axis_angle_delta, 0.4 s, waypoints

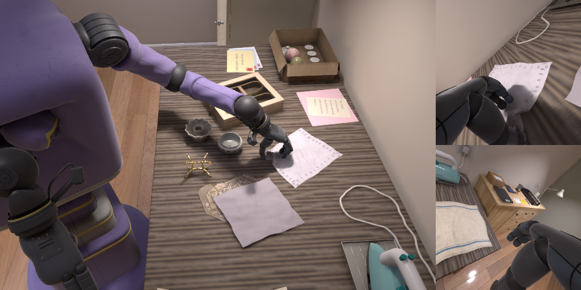R 552 15 284, 0 0 -100, 100 0 0, 83, tips 17 -11 104, 26 92 107, 7 92 107. L 351 618 24, -2 -3 -100, -45 -89 3, 47, tips 17 -8 106, 26 -71 107, 7 -71 107. Camera 867 75 841, -57 37 -73, 55 84 0

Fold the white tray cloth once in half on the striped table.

right position: 0.0 0.0 0.0; rotation: 0.74 -0.67 0.08 0.1
left position: 0.2 0.2 -0.1; rotation: 0.02 0.05 1.00 6.7; gripper: 3.1; thumb: 0.0 -0.9 0.0; index: 0.0 0.9 0.0; middle: 0.0 0.9 0.0
